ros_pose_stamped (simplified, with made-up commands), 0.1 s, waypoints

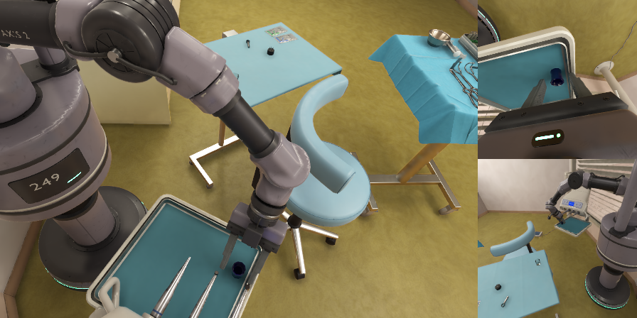R 577 179 32, 17 -50 -85, 94 33 0, 56. Camera 653 9 665, -36 48 -80, 70 70 11
pose: {position: {x: 0.5768, y: 0.1787, z: 0.0323}, orientation: {x: 0.555, y: 0.785, z: -0.160, w: 0.223}}
gripper: {position: 0.0563}

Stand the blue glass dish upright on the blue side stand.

pose: {position: {x: 0.5768, y: 0.1792, z: 0.0327}, orientation: {x: 0.555, y: 0.785, z: -0.159, w: 0.224}}
gripper: {position: 0.0163}
